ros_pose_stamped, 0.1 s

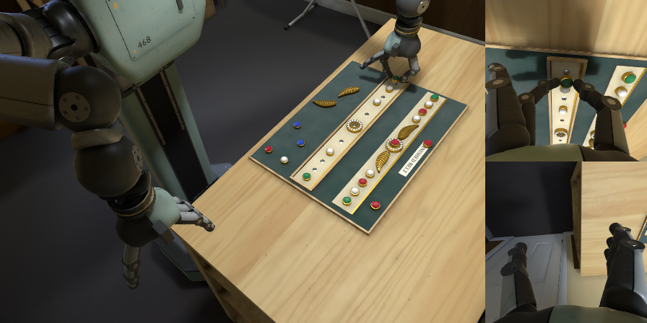R 510 -326 263, 0 0 -100, 0 100 0, 126, tips 0 -75 145, 23 74 147, 0 74 147, -23 74 147. L 490 489 53, 0 0 -100, 100 1 0, 20, tips 0 20 145, 23 -95 136, 0 -17 147, -23 -98 133. Base. Camera 849 -377 822, -51 36 -78, 71 69 -15
right_pose: {position: {x: 0.5102, y: -0.3264, z: 0.2633}, orientation: {x: 0.000, y: -1.000, z: 0.000, w: 0.001}}
right_gripper: {position: 0.1261}
right_thumb: {thumb_x: 0.0000, thumb_y: -0.0753, thumb_z: 0.1451}
right_index: {index_x: 0.0230, index_y: 0.0736, index_z: 0.1467}
right_middle: {middle_x: 0.0000, middle_y: 0.0736, middle_z: 0.1467}
right_ring: {ring_x: -0.0230, ring_y: 0.0736, ring_z: 0.1467}
left_pose: {position: {x: 0.4897, y: 0.4895, z: 0.0529}, orientation: {x: -0.702, y: -0.712, z: 0.000, w: 0.001}}
left_gripper: {position: 0.0195}
left_thumb: {thumb_x: 0.0000, thumb_y: 0.0203, thumb_z: 0.1445}
left_index: {index_x: 0.0230, index_y: -0.0947, index_z: 0.1358}
left_middle: {middle_x: 0.0000, middle_y: -0.0169, middle_z: 0.1465}
left_ring: {ring_x: -0.0230, ring_y: -0.0976, ring_z: 0.1332}
base: {forward: 0.0000, left: 0.0000, turn_left: 0.000}

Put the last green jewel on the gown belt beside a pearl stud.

right_pose: {position: {x: 0.5103, y: -0.3263, z: 0.2632}, orientation: {x: 0.000, y: -1.000, z: -0.001, w: 0.001}}
left_pose: {position: {x: 0.4890, y: 0.4948, z: 0.0398}, orientation: {x: -0.705, y: -0.709, z: 0.001, w: 0.001}}
left_gripper: {position: 0.0170}
left_thumb: {thumb_x: 0.0000, thumb_y: 0.0193, thumb_z: 0.1443}
left_index: {index_x: 0.0230, index_y: -0.0989, index_z: 0.1315}
left_middle: {middle_x: 0.0000, middle_y: -0.0153, middle_z: 0.1455}
left_ring: {ring_x: -0.0230, ring_y: -0.0973, ring_z: 0.1335}
base: {forward: 0.0001, left: -0.0001, turn_left: 0.000}
